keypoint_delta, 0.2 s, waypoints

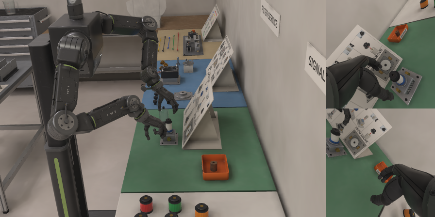R -74 821 1479, 0 100 0, 97 0 24, 44, tips 13 11 104, 20 68 105, 5 68 105, -9 34 56, -18 33 50. L -21 845 1787, 0 100 0, -91 0 41, 68, tips 12 1 105, 20 -79 105, 5 -80 105, -8 -34 55, -18 -33 50. Base. Camera 1002, -2 42 91, 100 5 0

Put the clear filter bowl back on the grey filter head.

R500500501504500500495500498t500499500i500500500l499500499 L488497561499501465505500535t500500500i500500500m500500500l499500499 B500500500
